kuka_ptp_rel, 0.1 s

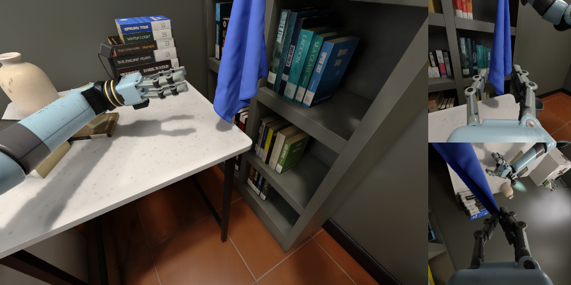R joints 71 -14 60 51 -109 -20, 602 69 1157, -6 80 -60, -83 29 47, 3. L joints 20 21 68 -57 77 -96, 553 206 921, 37 -91 21, -93 -37 0, 50. Torso joints 417. Head 15 42. Camera 156 22 1100, 72 19 -67, 26 -97 0

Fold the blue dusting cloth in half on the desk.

R: PTP_REL {A1 0.01, A2 -0.09, A3 -0.19, A4 -0.13, A5 0.14, A6 -5.35}
R: GRIP(0.0)
L: PTP_REL {A1 0.03, A2 -0.01, A3 -0.06, A4 -0.01, A5 0.02, A6 -0.01}
